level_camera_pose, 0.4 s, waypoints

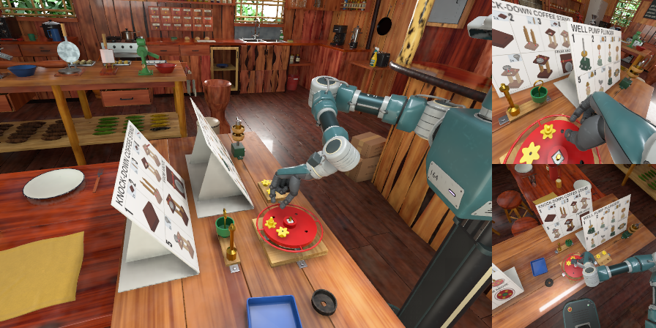R 115 484 585, -29 92 -27, -72 -2 69, 7, tips 15 31 125, 16 62 125, 6 44 74, -10 40 66, -22 39 59. Base. Camera 593, 2 52 85, 100 -4 0
R529621396471592473428498569007t500500500i500500500m500500500r500500500l500500500 B500500500

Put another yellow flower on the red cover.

R528615394480597488418490557012t500497500i500504500m500500499
